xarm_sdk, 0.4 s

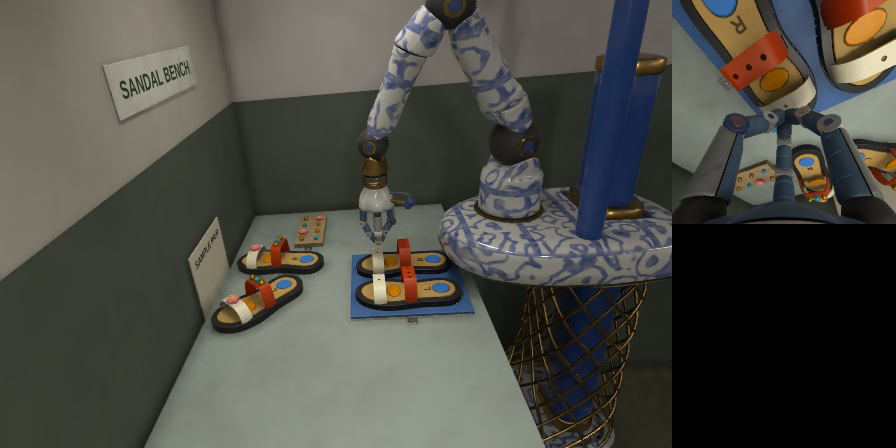R 380 -2 98, 0 0 -100, 87 49 0, 0, tips 0 -6 144, 5 4 144, -5 3 143. Base. Camera 403 989 638, 7 -89 -44, -100 -4 -9
arm.set_servo_cartesian([380.4, -2.3, 98.4, -180.0, 0.1, 119.7])
arm.set_gripper_position(0)
arm.move_thumb(0.0, -5.8, 143.7)
arm.move_index(5.4, 3.7, 143.6)
arm.move_middle(-5.3, 3.3, 143.3)
base.move(0.0, 0.0, 0.0)

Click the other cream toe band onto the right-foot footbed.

arm.set_servo_cartesian([380.5, -2.3, 97.8, -179.8, 0.0, 119.7])
arm.set_gripper_position(136)
arm.move_thumb(0.0, -32.9, 152.8)
arm.move_index(24.6, 13.8, 151.0)
arm.move_middle(-25.5, 15.4, 151.6)
base.move(-0.1, 0.1, 0.0)
